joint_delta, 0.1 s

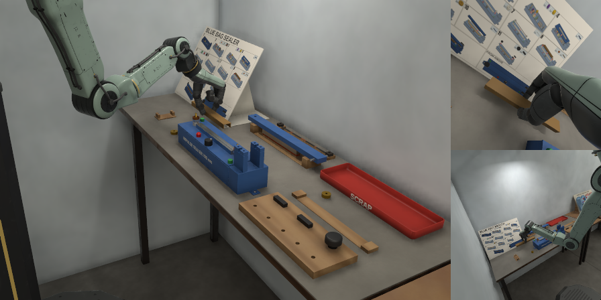R joints -22 11 96 -16 -73 27, 626 177 65, 1 1 -100, 100 -9 1, 11, tips 20 35 148, 21 77 150, 8 52 77, -13 50 68. Torso joints 686. Base. Camera -225 -1154 671, 51 74 -43, 83 -56 2

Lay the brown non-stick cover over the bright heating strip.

R522483574517448463489t501514496i502486496m500501499r500501499 B500500500
